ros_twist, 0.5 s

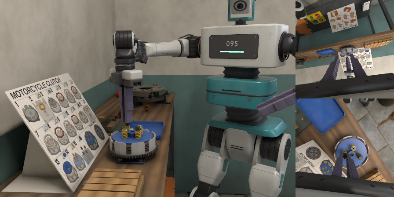R 581 -175 944, 0 -1 -100, 22 98 -1, 13. L 415 215 997, 33 -80 -50, 92 38 0, 40. Base. Camera 1229 463 1196, -75 -63 -20, -64 77 -2

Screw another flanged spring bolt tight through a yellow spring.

right_twist: {linear: {x: -0.001, y: 0.000, z: -0.007}, angular: {x: 0.00, y: 0.00, z: -0.42}}
right_gripper: {position: 0.000}
left_twist: {linear: {x: 0.000, y: 0.000, z: 0.000}, angular: {x: 0.00, y: 0.00, z: 0.00}}
left_gripper: {position: 0.040}
cmd_vel: {linear: {x: 0.000, y: 0.000}, angular: {z: 0.000}}
